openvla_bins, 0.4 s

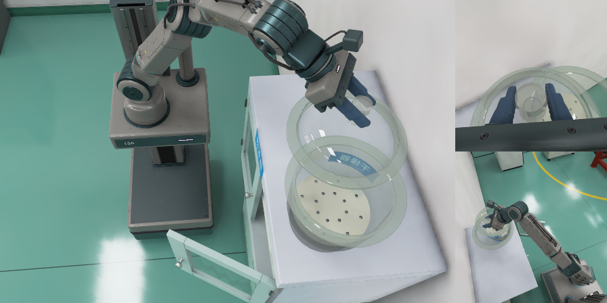R 252 -74 686, 74 57 35, -38 80 -47, 39. Camera 2068, 2 -50 -87

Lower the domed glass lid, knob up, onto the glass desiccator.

123 186 103 128 139 148 2
